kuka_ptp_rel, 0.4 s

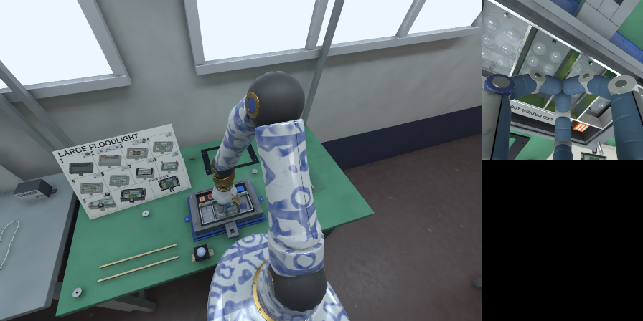R joints 6 34 19 130 -23 21 -59, 392 79 863, -3 4 -100, -1 100 4, 1, tips 0 -9 133, 6 5 133, -7 4 133. Torso joints 586. Base. Camera 14 128 1605, 61 -19 -77, -29 -96 0

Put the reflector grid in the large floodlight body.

PTP_REL {A1 -0.25, A2 1.98, A3 -0.71, A4 -0.51, A5 -0.56, A6 -1.34, A7 -0.02}
GRIP(0.0)
